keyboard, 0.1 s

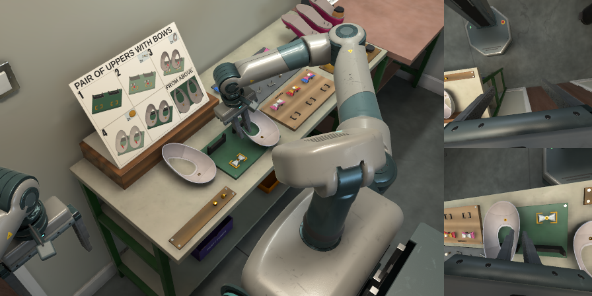R 73 1006 956, 22 97 14, -78 26 -57, 22. L -327 792 376, 0 100 0, -65 0 -76, 128. Base. Camera 1072, 0 75 66, 100 0 0

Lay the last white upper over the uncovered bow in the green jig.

R> a3 r10 s1
